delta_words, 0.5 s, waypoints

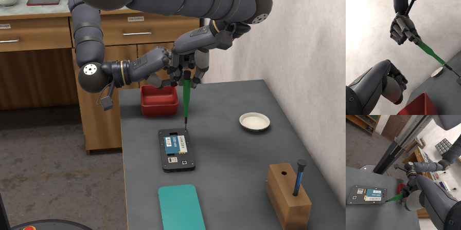R 31 470 830, -3 99 11, -93 -7 37, 0, tips 14 38 124, 17 62 125, 7 45 62, -10 43 56, -22 42 51. L 31 528 946, 85 49 16, -51 86 8, 0, tips 21 -44 81, 17 -48 124, 6 -44 74, -10 -40 66, -23 -38 60. Base. Camera 1489, 0 56 83, 100 1 0

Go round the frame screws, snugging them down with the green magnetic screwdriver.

R down 2 away 1 close 1t504521492i503479492m500500500r500499500l500500500 L right 0t500500500i500500501m500500501r500500500l500500500 B500500500
